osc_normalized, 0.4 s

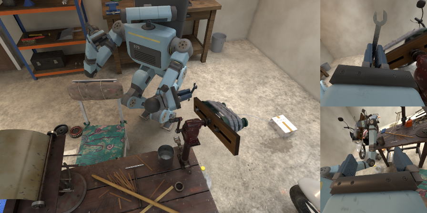R 452 -60 1173, 44 90 -7, 86 -44 -27, 94. L 557 550 1154, -65 71 26, 61 69 -38, 11. Camera 1159 767 1731, -59 -36 -73, -52 85 0

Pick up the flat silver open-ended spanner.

[0.000, 0.000, 0.000, 0.000, 0.000, 0.000, -1.00, 0.036, 0.035, -0.029, -0.011, -0.017, -0.062, 1.00]
